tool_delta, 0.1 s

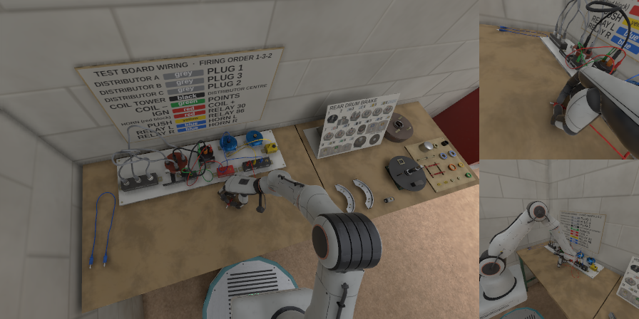R 61 984 253, -19 94 -28, -87 -3 48, 0, tips 25 51 155, 26 77 157, 9 65 89, -14 62 79, -31 60 72. Base. Camera 989, 10 89 44, 99 -11 0

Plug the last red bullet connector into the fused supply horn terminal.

R499500503500500500500t501507497i501494496m500500500r500500499l500500500
